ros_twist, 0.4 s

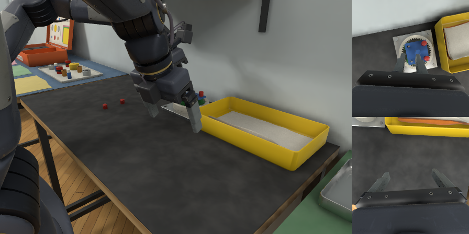R 402 -165 921, 38 3 -93, 9 -100 0, 110. L 632 27 910, 40 -15 -90, -33 -94 0, 26. Base. Camera 60 -515 1144, 64 65 -41, 71 -71 -1

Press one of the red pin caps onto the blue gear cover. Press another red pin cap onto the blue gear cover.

right_twist: {linear: {x: 0.000, y: 0.000, z: 0.000}, angular: {x: 0.00, y: 0.00, z: 0.00}}
right_gripper: {position: 0.110}
left_twist: {linear: {x: -0.103, y: 0.161, z: -0.008}, angular: {x: 0.01, y: 0.00, z: 0.30}}
left_gripper: {position: 0.026}
cmd_vel: {linear: {x: 0.000, y: 0.000}, angular: {z: 0.000}}
